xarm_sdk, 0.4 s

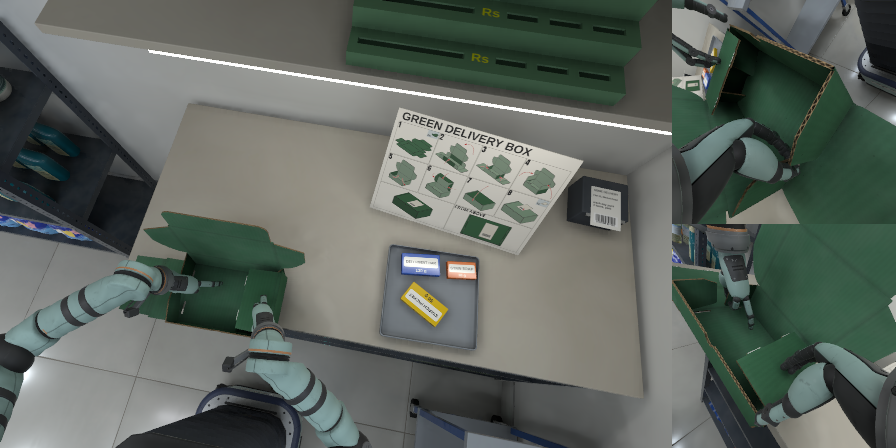R 439 -97 943, -14 13 -98, 95 31 -9, 61, tips 13 4 106, 17 77 106, 4 79 103. L 509 125 876, 26 32 -91, -11 95 31, 35, tips 14 -32 105, 18 -42 100, 4 -117 95. Base. Camera 384 -277 1861, 34 6 -94, 19 -98 1
right.set_servo_cartesian([439.2, -96.7, 942.8, -174.7, -9.6, 107.0])
right.set_gripper_position(641)
right.move_thumb(13.0, 4.3, 106.5)
right.move_index(17.1, 76.6, 106.4)
right.move_middle(4.4, 78.8, 102.7)
left.set_servo_cartesian([509.2, 125.1, 875.9, 161.4, 16.2, -179.0])
left.set_gripper_position(371)
left.move_thumb(13.7, -31.8, 105.0)
left.move_index(18.0, -41.9, 100.0)
left.move_middle(4.1, -117.2, 95.5)
base.move(0.0, 0.0, 0.0)

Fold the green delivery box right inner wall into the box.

right.set_servo_cartesian([441.1, -98.2, 938.2, -165.7, -8.2, 109.1])
right.set_gripper_position(794)
right.move_thumb(13.0, -3.2, 104.5)
right.move_index(18.2, 85.5, 104.7)
right.move_middle(2.6, 85.0, 106.9)
left.set_servo_cartesian([510.1, 126.2, 872.1, 160.5, 15.9, -179.4])
left.set_gripper_position(211)
left.move_thumb(15.8, -46.5, 99.3)
left.move_index(16.6, -29.0, 91.5)
left.move_middle(2.1, -117.2, 96.5)
base.move(0.0, -0.1, 0.0)
